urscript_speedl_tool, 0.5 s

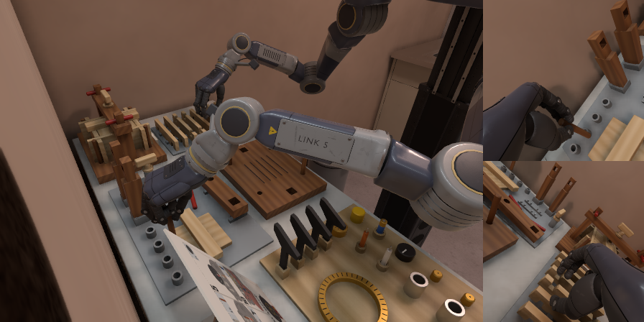R -103 455 884, -13 98 -15, -69 -20 -70, 35, tips 15 22 125, 24 72 126, 6 72 125, -10 40 66, -22 39 60. L -134 412 391, -10 100 -1, 98 10 18, 3, tips 15 -37 124, 24 -53 125, 6 -57 125, -9 -40 60, -21 -39 54. Base. Camera 549, 0 59 81, 100 0 0

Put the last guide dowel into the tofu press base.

speedl(in_tool([-0.072, -0.037, 0.016, -0.01, -0.08, 0.36]), a=5) # right
rq_move(163) # right
set_thumb([0.000, 0.000, 0.000]) # right
set_index([0.000, 0.000, 0.000]) # right
set_middle([0.000, 0.000, 0.000]) # right
set_ring([0.000, 0.000, 0.000]) # right
set_little([0.000, 0.000, 0.000]) # right
speedl(in_tool([0.108, 0.159, -0.046, 0.02, 0.03, 0.40]), a=5) # left
rq_move(255) # left
set_thumb([0.001, -0.007, -0.004]) # left
set_index([0.000, 0.004, -0.002]) # left
set_middle([0.001, 0.003, -0.003]) # left
set_ring([-0.002, -0.003, -0.004]) # left
set_little([-0.001, -0.004, -0.004]) # left
set_base([0.000, 0.000, 0.000])
